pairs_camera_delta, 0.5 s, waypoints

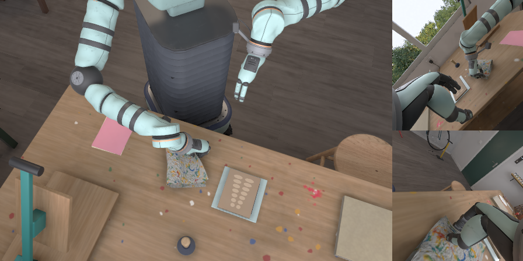R 7 78 1033, -4 47 88, 100 -6 8, 0, tips 13 22 104, 17 34 102, 5 35 104. L 131 -118 914, -1 46 89, 34 -83 44, 48, tips 12 -9 104, 18 -69 105, 3 -70 105. Camera 968, 1 -46 -89

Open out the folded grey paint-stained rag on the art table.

R: position x=-15 y=-11 z=-26 rotation rx=+0.0 ry=+0.1 rz=-0.1 thumb thumb_x=+1 thumb_y=+14 thumb_z=-4 index index_x=-1 index_y=-7 index_z=-3 middle middle_x=-1 middle_y=-3 middle_z=-1 | L: position x=+0 y=+0 z=+0 thumb thumb_x=+0 thumb_y=+0 thumb_z=+1 index index_x=+0 index_y=-1 index_z=+1 middle middle_x=+0 middle_y=+0 middle_z=+0
